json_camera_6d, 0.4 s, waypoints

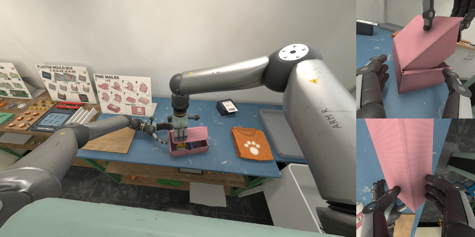R 5 83 652, -2 72 69, 15 68 -71, 52, tips 0 -42 145, 23 29 146, 0 28 146, -23 28 146. L -64 99 764, 96 28 -5, -22 61 -76, 119, tips 0 69 145, 23 -68 147, 0 -68 147, -23 -68 147. Base. Head 6 49. Camera 1539, 0 -65 -76
{"right": {"position": [0.005, 0.083, 0.652], "rotation": [0.988, -0.088, 0.124, 0.150, 0.684, -0.714], "gripper": 0.052, "thumb": [0.000, -0.042, 0.145], "index": [0.023, 0.029, 0.146], "middle": [0.000, 0.028, 0.146], "ring": [-0.023, 0.028, 0.146]}, "left": {"position": [-0.064, 0.099, 0.764], "rotation": [0.188, -0.738, -0.648, -0.219, 0.612, -0.760], "gripper": 0.119, "thumb": [0.000, 0.069, 0.145], "index": [0.023, -0.068, 0.147], "middle": [0.000, -0.068, 0.147], "ring": [-0.023, -0.068, 0.147]}, "base": [0.000, 0.000, 0.000], "head": [0.104, 0.854]}

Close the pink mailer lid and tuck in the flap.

{"right": {"position": [0.003, 0.092, 0.674], "rotation": [0.988, -0.087, 0.129, 0.150, 0.750, -0.645], "gripper": 0.032, "thumb": [0.000, -0.039, 0.145], "index": [0.023, 0.024, 0.146], "middle": [0.000, 0.022, 0.146], "ring": [-0.023, 0.024, 0.146]}, "left": {"position": [-0.064, 0.099, 0.765], "rotation": [0.188, -0.738, -0.648, -0.219, 0.611, -0.760], "gripper": 0.120, "thumb": [0.000, 0.069, 0.145], "index": [0.023, -0.068, 0.147], "middle": [0.000, -0.068, 0.147], "ring": [-0.023, -0.068, 0.146]}, "base": [0.000, 0.000, 0.000], "head": [0.107, 0.854]}
